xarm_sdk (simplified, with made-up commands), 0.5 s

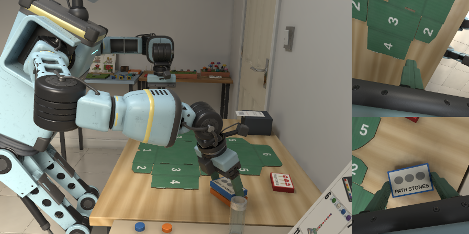R 550 -500 39, 38 18 -91, 43 -90 0, 83. L 418 25 120, 1 0 -100, -100 6 -1, 0. Base. Camera 326 -1192 437, 12 95 -29, 99 -12 2
right.set_servo_cartesian([549.5, -500.0, 38.9, -179.8, -24.8, 25.6])
right.set_gripper_position(645)
left.set_servo_cartesian([417.6, 25.5, 120.0, -179.6, -0.2, -93.5])
left.set_gripper_position(0)
base.move(0.0, 0.0, 0.0)

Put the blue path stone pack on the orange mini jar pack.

right.set_servo_cartesian([550.7, -499.2, 33.6, -180.0, -24.9, 25.7])
right.set_gripper_position(823)
left.set_servo_cartesian([417.0, 25.8, 120.3, -179.6, -0.2, -93.5])
base.move(-0.1, 0.1, 0.0)
